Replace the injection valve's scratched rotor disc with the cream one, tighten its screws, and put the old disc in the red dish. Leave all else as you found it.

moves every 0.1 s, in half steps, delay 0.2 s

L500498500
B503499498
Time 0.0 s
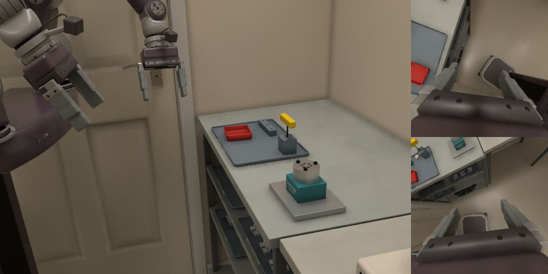C522 R444556427549587507501508400094e368466452 L468576513510591461407494464094e415473539

R497498500 B511495492
B522490484
L505502496 B532485476
B541480470
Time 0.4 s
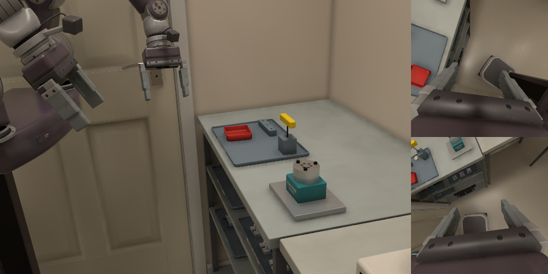C522 R445555425549587506499507400094e369466451 L470576511509591460406495466094e418473537

B548476465
B552474460
B555473458
B557472457
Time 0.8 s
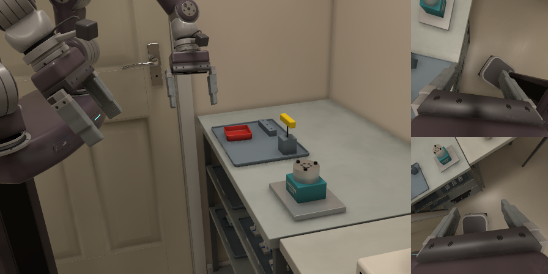C522 R457556406549587501489508401094e382466441 L491576489505591460403494475094e438474522

B556472458
R501500498 B553474460
B548477464
B541480469
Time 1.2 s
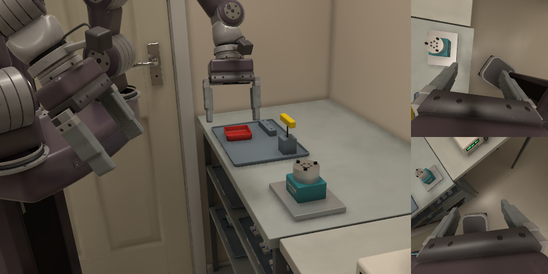C522 R468556380549587495476508403094e398466425 L513577457499592460401494488094e464473498

B533484475
B523489482
B513494490
hold
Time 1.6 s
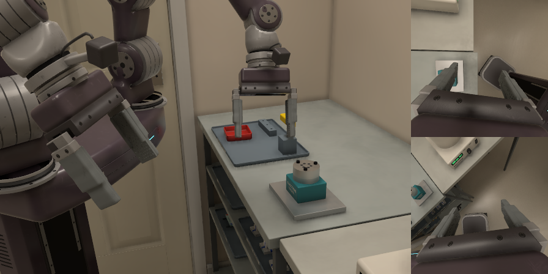C522 R474556361548587491468508406094e409466411 L525576434496592460400494497094e482473478

hold
hold
hold
hold
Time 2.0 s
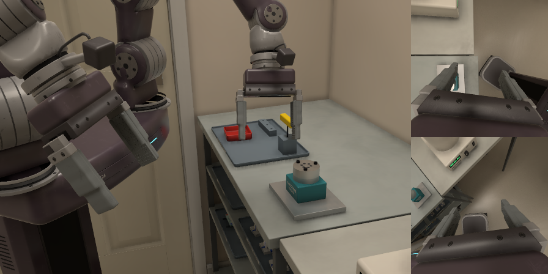C522 R474556359548587490467508406094e411466409 L526576432496591460400495498094e485473474

hold
hold
hold
L518506547504520488500
